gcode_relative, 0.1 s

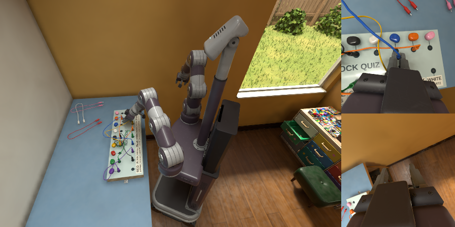R 235 -518 259, 26 -48 -84, -95 -28 -13, 60. L 533 -98 87, 60 15 -79, 25 -97 0, 11. Base. Camera -55 606 1043, 22 -68 -70, -94 -35 5

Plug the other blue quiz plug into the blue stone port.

T2 G91 G1 X4.6 Y3.1 Z-1.1 A0.0 B0.0 C0.0 S0.3
